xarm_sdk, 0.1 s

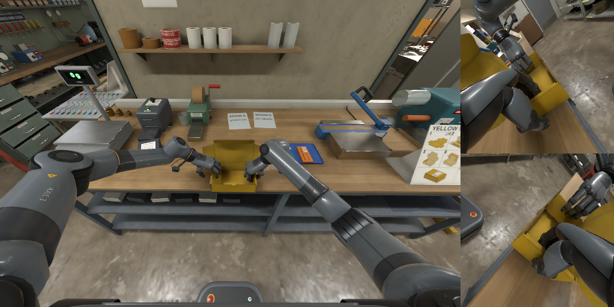R 577 -124 893, 8 -14 -99, -6 99 -15, 4, tips 16 40 121, 25 60 123, 6 60 122, -14 59 120. L 581 100 917, 2 -11 -99, 0 99 -11, 50, tips 17 -14 123, 27 -80 125, 6 -80 125, -16 -80 121. Base. Head 0 46. Camera 125 -1 1536, 70 0 -71, 0 -100 0
right.set_servo_cartesian([577.1, -123.7, 893.2, -171.6, 3.8, -175.7])
right.set_gripper_position(33)
right.move_thumb(16.3, 40.2, 120.9)
right.move_index(24.8, 60.4, 122.6)
right.move_middle(5.6, 60.4, 121.6)
right.move_ring(-13.6, 58.7, 119.9)
left.set_servo_cartesian([581.2, 100.5, 917.0, -173.6, 0.9, -179.9])
left.set_gripper_position(442)
left.move_thumb(17.0, -13.5, 123.4)
left.move_index(26.6, -80.0, 124.8)
left.move_middle(5.6, -79.8, 124.9)
left.move_ring(-15.6, -80.5, 120.6)
base.move(0.0, 0.0, 0.0)
head.move(0.1, 45.8)

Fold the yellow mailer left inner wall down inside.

right.set_servo_cartesian([576.3, -123.6, 877.4, -171.1, 3.1, -175.4])
right.set_gripper_position(5)
right.move_thumb(21.4, 70.6, 103.7)
right.move_index(22.8, 42.1, 115.6)
right.move_middle(5.6, 57.1, 119.9)
right.move_ring(-13.7, 56.9, 119.3)
left.set_servo_cartesian([585.0, 101.6, 910.4, -174.2, 0.5, -179.9])
left.set_gripper_position(424)
left.move_thumb(17.0, -13.9, 123.2)
left.move_index(26.6, -78.6, 124.8)
left.move_middle(5.6, -78.1, 124.7)
left.move_ring(-15.9, -80.5, 120.5)
